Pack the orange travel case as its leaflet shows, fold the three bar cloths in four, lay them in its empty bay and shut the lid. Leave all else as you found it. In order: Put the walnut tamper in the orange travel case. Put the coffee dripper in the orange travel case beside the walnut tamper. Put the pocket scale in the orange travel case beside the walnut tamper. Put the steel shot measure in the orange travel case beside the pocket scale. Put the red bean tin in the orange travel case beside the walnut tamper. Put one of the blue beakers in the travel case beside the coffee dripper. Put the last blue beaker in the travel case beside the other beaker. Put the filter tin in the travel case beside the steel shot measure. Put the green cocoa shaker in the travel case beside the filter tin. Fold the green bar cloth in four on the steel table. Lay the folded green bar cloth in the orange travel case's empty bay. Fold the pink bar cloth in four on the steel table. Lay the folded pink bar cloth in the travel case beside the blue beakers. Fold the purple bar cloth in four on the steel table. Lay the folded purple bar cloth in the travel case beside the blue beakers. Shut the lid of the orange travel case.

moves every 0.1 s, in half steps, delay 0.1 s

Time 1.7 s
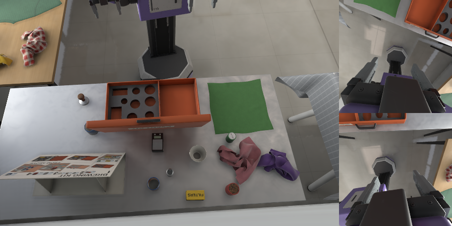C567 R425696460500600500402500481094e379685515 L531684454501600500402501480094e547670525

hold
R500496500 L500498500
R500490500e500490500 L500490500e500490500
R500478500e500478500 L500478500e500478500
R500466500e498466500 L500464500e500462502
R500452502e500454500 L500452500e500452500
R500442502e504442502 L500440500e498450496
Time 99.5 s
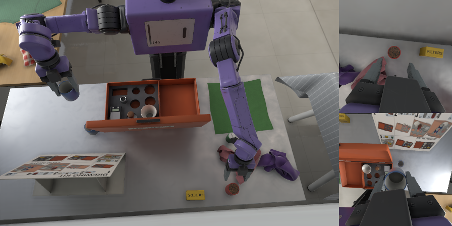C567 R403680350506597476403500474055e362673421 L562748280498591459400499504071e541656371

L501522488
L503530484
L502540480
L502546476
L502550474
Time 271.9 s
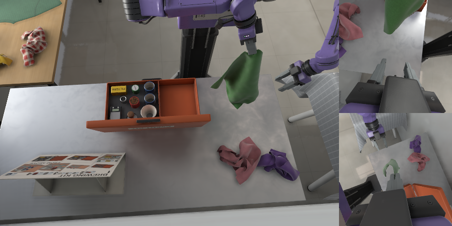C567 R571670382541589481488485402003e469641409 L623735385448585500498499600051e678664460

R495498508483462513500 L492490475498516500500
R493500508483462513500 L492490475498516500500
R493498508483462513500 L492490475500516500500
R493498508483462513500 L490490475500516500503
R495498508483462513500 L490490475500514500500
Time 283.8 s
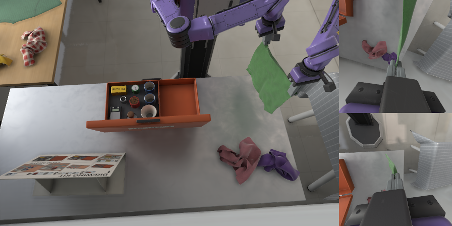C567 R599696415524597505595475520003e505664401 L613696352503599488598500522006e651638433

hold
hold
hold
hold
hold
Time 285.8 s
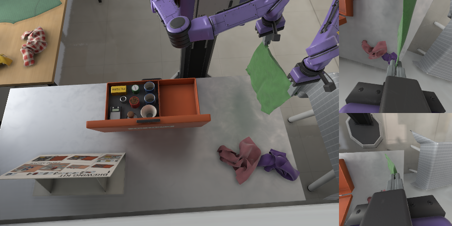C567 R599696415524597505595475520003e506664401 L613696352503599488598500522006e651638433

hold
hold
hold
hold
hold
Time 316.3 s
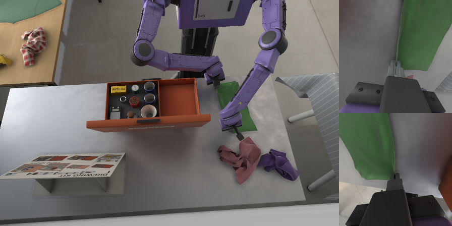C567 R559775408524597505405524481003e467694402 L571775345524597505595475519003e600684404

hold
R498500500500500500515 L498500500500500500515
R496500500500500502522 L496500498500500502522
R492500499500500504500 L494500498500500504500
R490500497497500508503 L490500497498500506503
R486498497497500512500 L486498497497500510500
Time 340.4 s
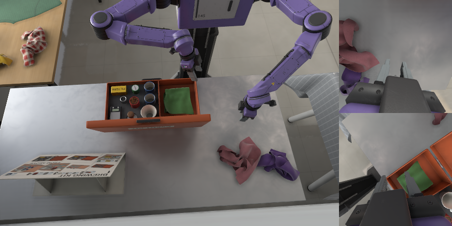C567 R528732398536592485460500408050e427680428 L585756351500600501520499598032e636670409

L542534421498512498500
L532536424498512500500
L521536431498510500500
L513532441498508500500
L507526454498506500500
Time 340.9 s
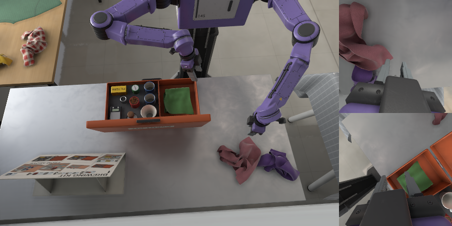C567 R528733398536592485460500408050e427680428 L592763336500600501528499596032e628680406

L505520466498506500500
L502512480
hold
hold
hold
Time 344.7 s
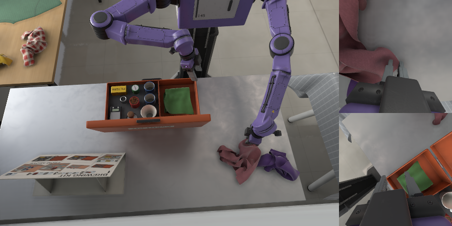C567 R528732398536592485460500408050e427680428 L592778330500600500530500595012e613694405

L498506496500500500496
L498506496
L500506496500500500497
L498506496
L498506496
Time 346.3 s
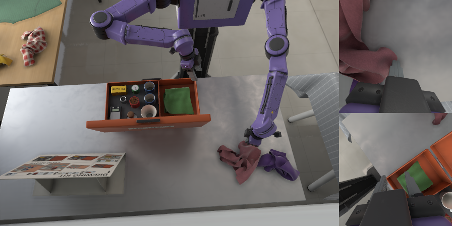C567 R528732398536592485460500408050e427680428 L592777328500600500530500595000e609695406

L502482502502500500500
L504472504
L502470506
L502474504
hold
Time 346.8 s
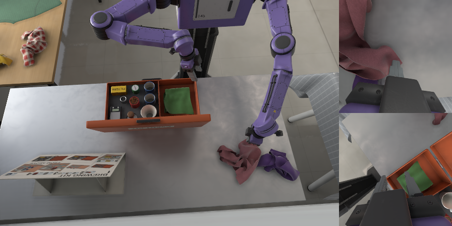C567 R528732398536592485460500408050e427680428 L592773329500600500530500595000e614691405

hold
L500498502
hold
hold
hold
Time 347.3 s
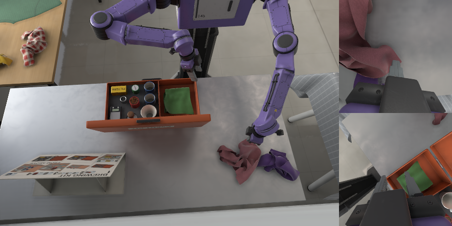C567 R528732398536592485460500408050e427680428 L592772329500600501530499595000e615690405

hold
L500500502 B501500500
L500500506 B503500500
L499500514 B507500500
L498502520 B510500500
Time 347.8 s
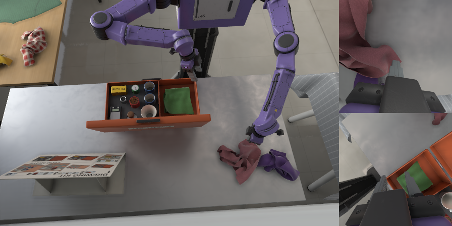C567 R528732397536592485460500408050e427680426 L592772329500600501530499595000e617689404

L500502526 B513500500
L500500530 B514500500
L499500534 B514500500
L500498532 B512500500
L498498530 B510500500
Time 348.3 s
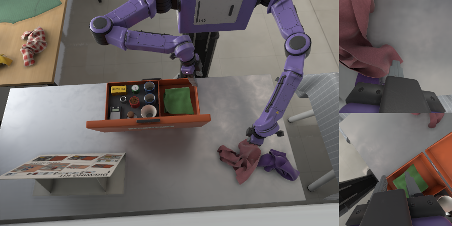C567 R528733390536592485460500408050e427680420 L592772328500600501530499595000e625684398

L498498522 B508500500
L499500514
L500500506
L500498504
hold
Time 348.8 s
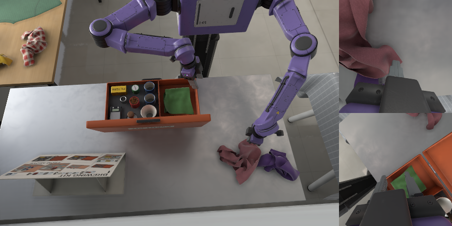C567 R528733388536592485460500408050e427680418 L592772329500600501530499595000e628682396

hold
hold
L500500498500500500514
L500500498
L498500498500500500520
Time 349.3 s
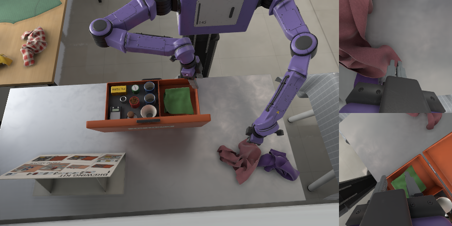C567 R528733388536592485460500408050e427680418 L592772329500600501530499595014e628682396

L496500496
L496502494500500500512
L497504492
L497504490
L497508492
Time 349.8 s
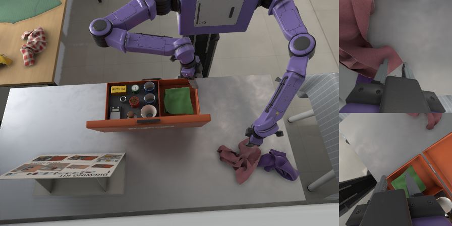C567 R528733388536592485460500408050e427680418 L591773328500600501530499595040e626683396

L498512494
L498518498
L500520498
L500518500
L500516500
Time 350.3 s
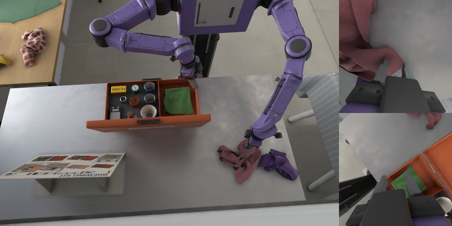C567 R528733388536592485460500408050e427680418 L591776327500600501530499595040e624686395

hold
hold
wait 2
L500502500
L500504500
L500508500
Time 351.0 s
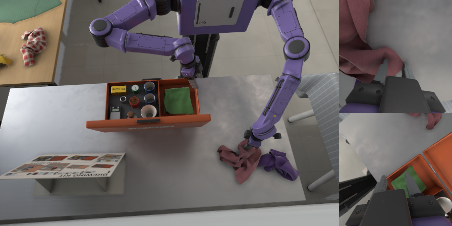C567 R528733388536592485460500408050e427680418 L591777327500600501530499595040e623687395

L500508502
L500510502
hold
hold
L500508500500500502500
L502508502500500502495
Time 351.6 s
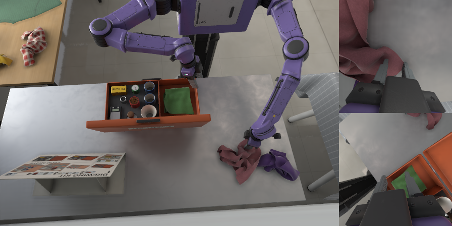C567 R528732388536592485460500408050e427680418 L591778327500600500530499595040e623687395

hold
L502508504500500500492
L502508504
L502508504500500500494
L502508506
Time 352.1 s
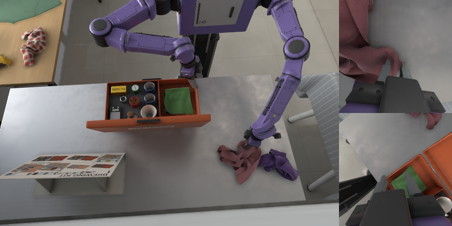C567 R528732388536592485460500408050e427680418 L591778327500600500530500595023e624687396

L504508506500500500495
L504508506
L504508506500500500494
L504508506
L504508506500500500497
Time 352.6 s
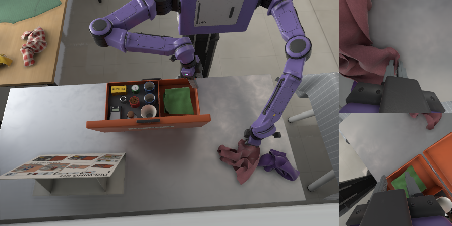C567 R528732388536592485460500408050e427680418 L591778328500600500530500595012e625686396

L504508506
L504508506500500500497
L504508506
L504508506502500500497
hold
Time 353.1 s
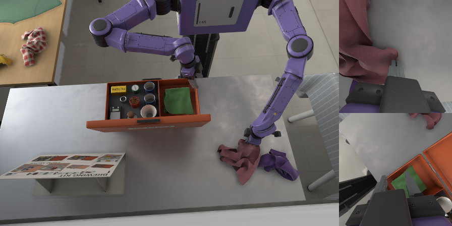C567 R528732388536592485460500408050e427680418 L592778329500600499530501595003e626685396

hold
hold
L500496502500500500500
L500488504
L498470506
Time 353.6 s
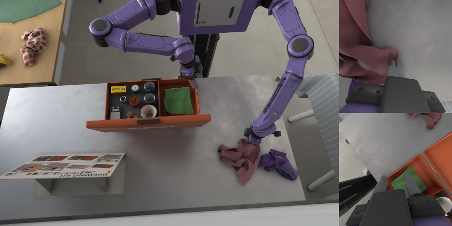C567 R528733388536592485460500408050e427680418 L592777330500600500531500595003e627684396

L498452506
L493434510
L493420512
L493412514
L491410515500500502500e527446510
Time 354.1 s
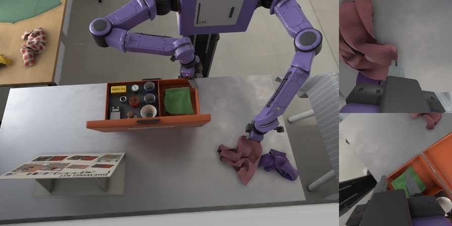C567 R528732388536592485460500408050e427680418 L591764331500600500530500595003e631675397

L491406517e529446514
L488404521498500502500e531444518
L488398525496500502500e531440520
L486396529494500502500
L486392531492500503500
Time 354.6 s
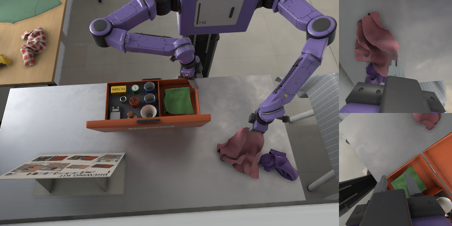C567 R528733388536592485460500408050e427680418 L588745336499600497530503595003e637663401

L485390535492500503500
L485388537492500505500
L485388537492500505500e529442538
L485388537490500505500e527448538
L485390535490500503500e525450540
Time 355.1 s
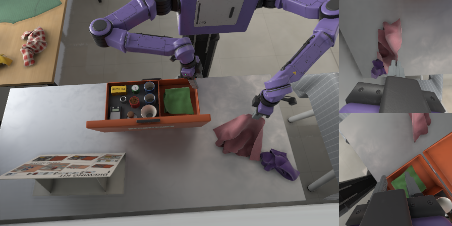C567 R528733388536592485460500408050e427681418 L585722343496599490530511595003e643649408

L485392535490500503500e521452540
L483396535490500505500
L483400535489500507500
L485404535489500507500
L487406535489500507500
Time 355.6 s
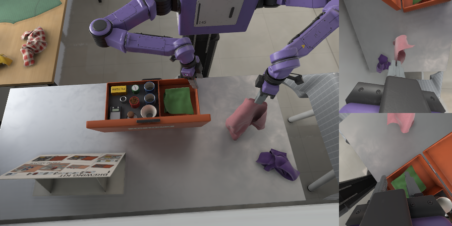C567 R528733388536592485460500408050e427681418 L582701350492598482529520594003e647640417

L487406535487502507500
L487406535487502507500e515472537
L485406535487500507500e515476535
L485408535487500507500
L485410533489500507500
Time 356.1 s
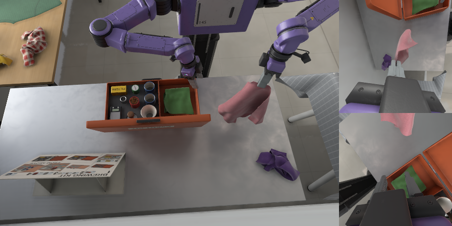C567 R528732388536592485460500408050e427680418 L579682357488596473528529591003e650634425

L488418531490500505500
L490428527492500505500
L492444521492500503500
L495458516
L497476508
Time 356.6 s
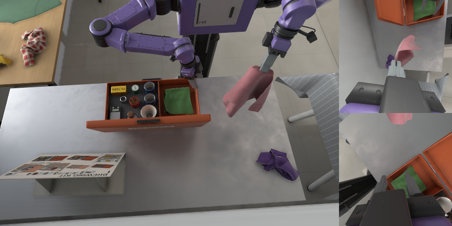C567 R528732388536592485460500408050e427680418 L577667362485593467527536589003e651629431

L498488504
L498496500500500502500
hold
L500500500
hold
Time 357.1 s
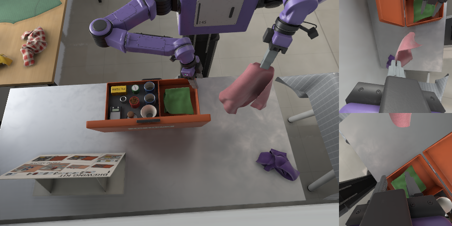C567 R528733388536592485460500408050e427680418 L576666362484593467527536589003e651629431

hold
hold
hold
hold
hold
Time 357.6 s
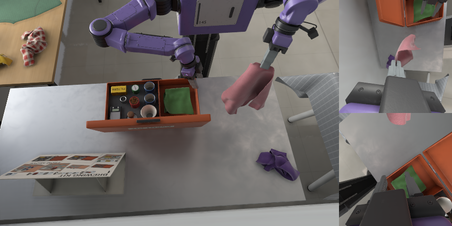C567 R528733388536592485460500408050e427680418 L577666362484593467527536589003e651629431

hold
hold
hold
hold
hold
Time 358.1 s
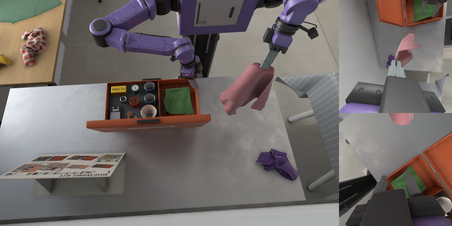C567 R528733388536592485460500408050e427680418 L577666362484593467527536589003e651629431

hold
hold
hold
hold
hold
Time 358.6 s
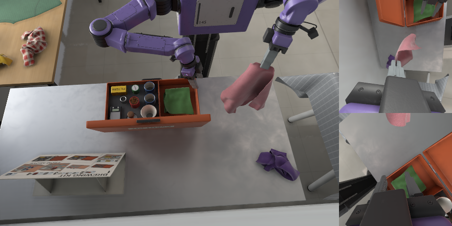C567 R528733388536592485460500408050e427680418 L577666362484593467527536589003e651629431

hold
hold
hold
hold
hold
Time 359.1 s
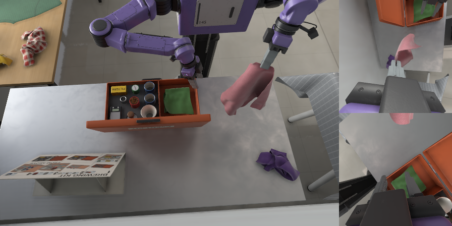C567 R528733388536592485460500408050e427680418 L577666362484593467527536589003e651629431

hold
hold
hold
hold
hold
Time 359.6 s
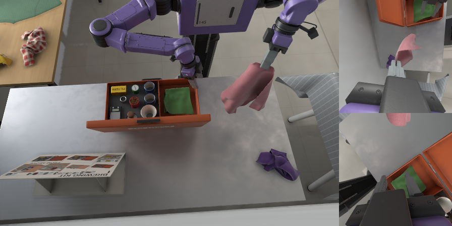C567 R528733388536592485460500408050e427680418 L577666362484593467527536589003e651629431

hold
hold
hold
hold
hold
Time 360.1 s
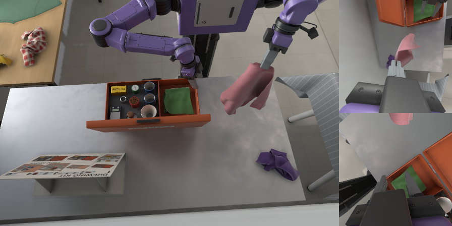C567 R528733388536592485460500408050e427680418 L577666362484593467527536589003e651629431

hold
hold
hold
hold
hold
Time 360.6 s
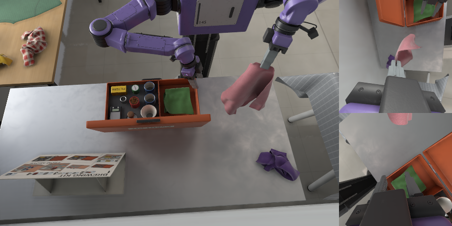C567 R528733388536592485460500408050e427680418 L577666362484593467527536589003e651629431

hold
hold
hold
R506498502500504500500
R514496503498510498500
R524492506498518498500
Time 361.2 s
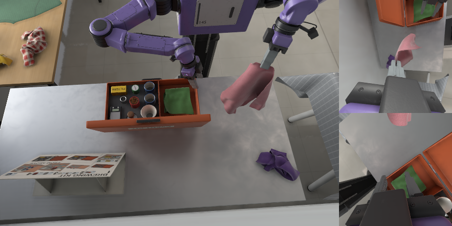C567 R529732388535592484460500409050e428680417 L576666362484593467527536589003e651629431

R531490508496524496500
R541486511496532496500
R549484514494538496500
R555482512494542496500
R557482512494544494500e567484435
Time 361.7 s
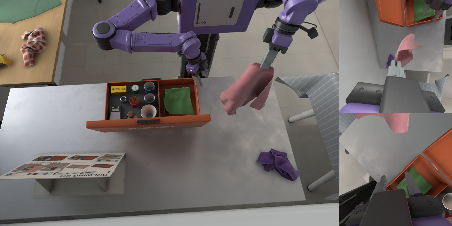C567 R536730390534591475442499419050e435678408 L576666362484593467527536589003e651629431

R557482514494544494500e573478435
R555480516495544492500e579476440
R555480516492544493500e589468439
R553482512492544493500e598458445
R556486506492544495500e606452450
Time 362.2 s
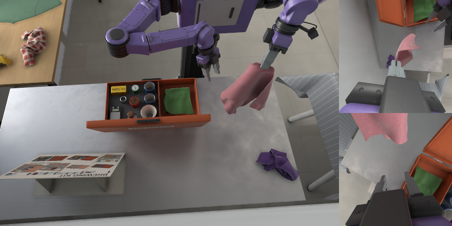C567 R547726393528588462420499440050e452672396 L576666362484593467527536589003e651629431

R554488500494544496500e607450460
R555488494494544498500e611448468
R553488492494544498500e606452476
R553492490494544498500
R553492488494544498500
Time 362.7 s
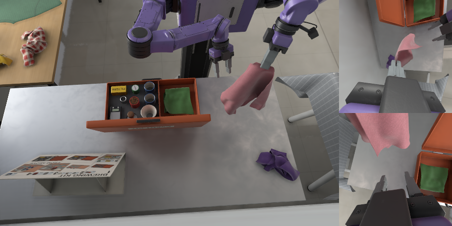C567 R558724393516586451405499468050e475662390 L577666362484593467527536589003e651629431

R553492486494544498500
R551492486494542498500e600460510
R547492488494540498500e587468513
R539494489496534498500
R531496492496526500500
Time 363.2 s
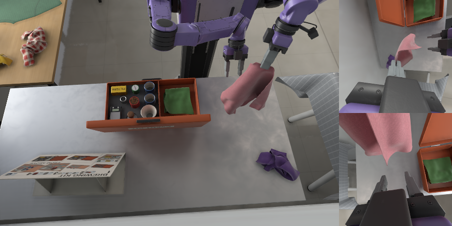C567 R569722391501583445400500498050e494654392 L577666362484593467527536589003e651629431

R523496494498518500500
R514498497498512500500
R506498498
hold
hold
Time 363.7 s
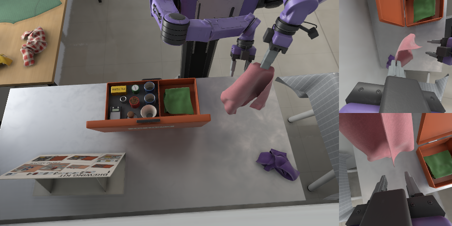C567 R573722390494582444400500509050e500652393 L577666362484593467527536589003e651629431

hold
R498498494
R497498486
R494498471e483510493
R493498463e479516490
R491496457e477516490
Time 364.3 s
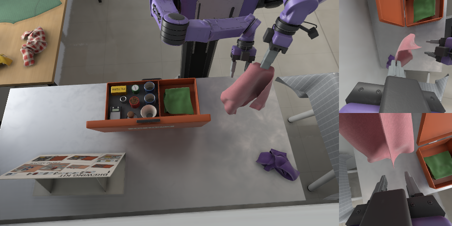C567 R572722387495583444400500509050e498653393 L577666363484593467527537589003e651629431

R491496455e475518490
R493496461
R494498469
hold
R499498492
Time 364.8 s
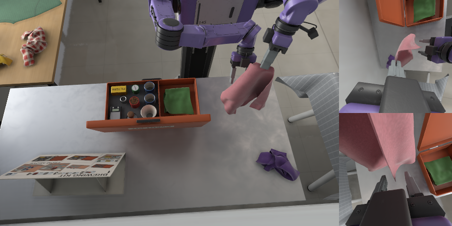C567 R571721379495583444400500509050e494656391 L577666362484593467527536589003e651629431

hold
R500498498500500500492
hold
R500500500500500500492
hold
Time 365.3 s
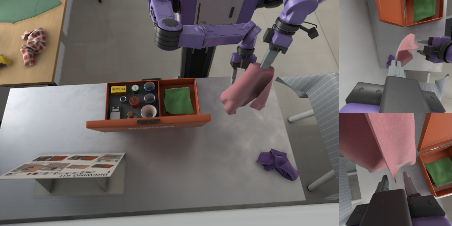C567 R571721378495583444400500509034e494656391 L577666362484593467527536589003e651629431

R500500502500500500492
hold
R500500500500500500492
hold
R498500500500500500492
